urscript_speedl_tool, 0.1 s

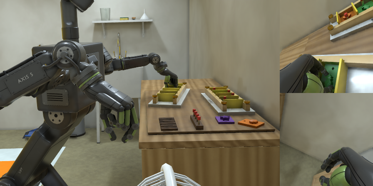R -56 258 733, 0 100 0, 98 0 -19, 14, tips 15 32 124, 24 61 126, 7 62 125, -10 40 66, -21 39 60. L 179 391 1897, 1 100 -1, -91 1 -41, 14, tips 15 -27 124, 15 -65 125, 7 -45 63, -10 -43 56, -22 -42 51. Base. Camera 445, -1 21 98, 100 3 0

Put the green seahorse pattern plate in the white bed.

speedl(in_tool([0.000, 0.000, 0.000, 0.00, 0.00, 0.00]), a=5) # right
rq_move(217) # right
set_thumb([0.000, 0.000, 0.000]) # right
set_index([0.000, 0.000, 0.000]) # right
set_middle([0.000, 0.000, 0.000]) # right
set_ring([0.000, 0.000, 0.000]) # right
set_little([0.000, 0.000, 0.000]) # right
speedl(in_tool([0.000, 0.000, 0.000, 0.00, 0.00, 0.00]), a=5) # left
rq_move(209) # left
set_thumb([0.000, 0.000, 0.000]) # left
set_index([0.000, 0.000, 0.000]) # left
set_middle([0.000, 0.000, 0.000]) # left
set_ring([0.000, 0.000, 0.000]) # left
set_little([0.000, 0.000, 0.000]) # left
set_base([0.000, 0.000, 0.00])
